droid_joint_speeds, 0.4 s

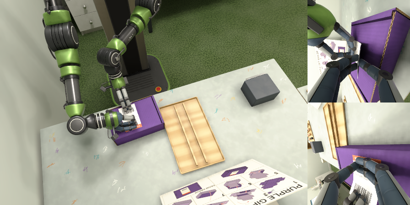R joints 8 38 30 78 -93 64, 650 -104 85, 4 64 -76, 3 -76 -64, 0, tips 0 -7 145, 12 1 146, -12 0 145. L joints -46 14 80 -15 -80 49, 567 -109 97, 86 4 -50, -50 -2 -86, 0, tips 0 6 144, 12 -6 146, -12 -7 146. Torso joints 682. Base. Camera 1051 -63 974, -47 7 -88, 30 95 -8

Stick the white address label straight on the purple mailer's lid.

[0.00, 0.03, -0.05, 0.00, 0.00, -0.03, 1.00, 0.000, -0.002, 0.000, 0.000, 0.000, 0.000, 0.000, 0.000, 0.000, 0.14, 0.18, -0.03, 0.31, -0.37, -0.19, 1.00, 0.000, 0.035, 0.012, 0.000, -0.036, 0.014, 0.000, -0.036, 0.015, 0.000, 0.000, 0.000, 0.000]
